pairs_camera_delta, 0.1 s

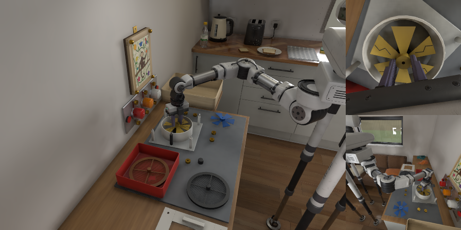R 21 42 1203, 0 82 57, 89 -26 37, 31. Base. Camera 798, 0 -82 -57

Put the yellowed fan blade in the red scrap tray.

position x=-1 y=-22 z=-17 rotation rx=+0.2 ry=-0.5 rz=-0.5 grip=-30 | base forward=+0 left=+0 turn_left=+0.0
